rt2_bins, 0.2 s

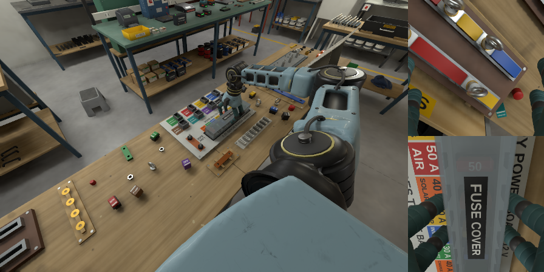R 408 -525 929, 0 1 -100, -100 -1 0, 48, tips 19 -32 130, 19 32 130, -19 32 131, -19 -32 131. L 336 398 1083, 0 0 -100, 68 -73 0, 112, tips 19 66 131, 19 -66 131, -19 -66 131, -19 66 131. Base. Head -45 51. Camera 106 -53 1447, 45 -44 -78, -70 -71 0

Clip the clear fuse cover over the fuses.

0 128 128 130 128 128 128 175 128 118 130 128 145 132 128 144 132 128 112 132 128 128 128 128 128 128 0 128 128 128 128 128 128 128 128 128 128 128 128 128 128 128 128 128
